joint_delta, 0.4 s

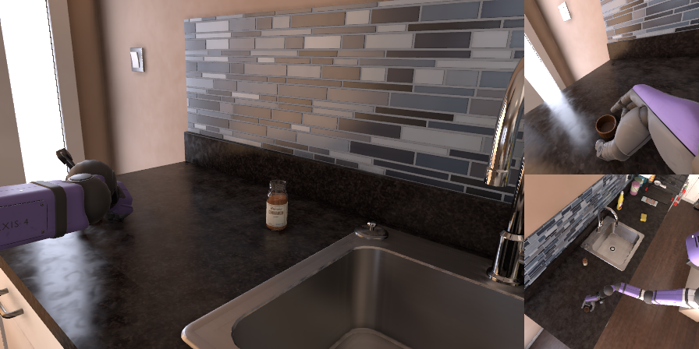R joints -11 20 72 -47 -33 65, 524 333 17, -16 74 -65, 98 22 0, 34, tips 15 11 122, 15 84 123, 6 36 87, -9 31 78, -18 32 70. Torso joints 371. Camera 190 -484 341, 70 66 -28, 69 -72 2

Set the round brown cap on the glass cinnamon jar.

R500499501500499500493t500505500i500496500m500499500r500500499l501501500
